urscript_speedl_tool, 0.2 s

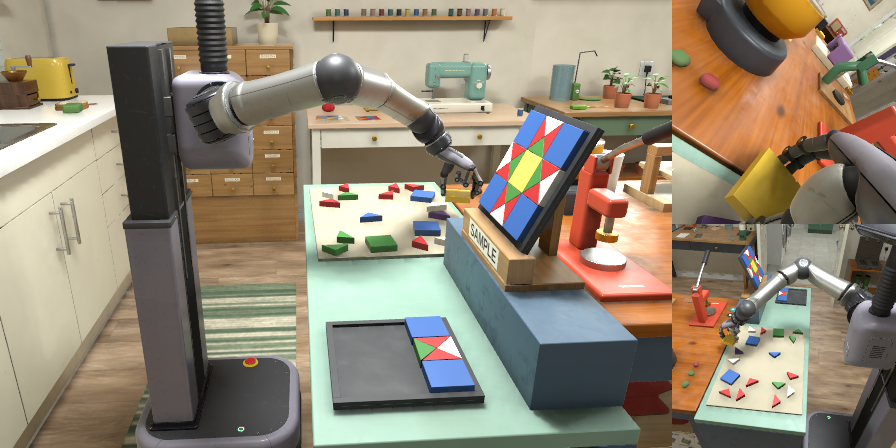R 290 389 1224, 1 100 0, 98 -1 -21, 53, tips 13 6 105, 20 71 106, 5 71 105, -9 36 47. Base. Camera 1269, 0 36 93, 100 0 0

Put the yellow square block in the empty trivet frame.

speedl(in_tool([-0.253, -0.097, 0.003, -0.02, 0.00, 0.28]), a=5)
rq_move(134)
set_thumb([0.000, 0.000, 0.000])
set_index([0.000, 0.000, 0.000])
set_middle([0.000, 0.000, 0.000])
set_ring([0.000, 0.000, 0.000])
set_base([0.000, 0.000, 0.00])
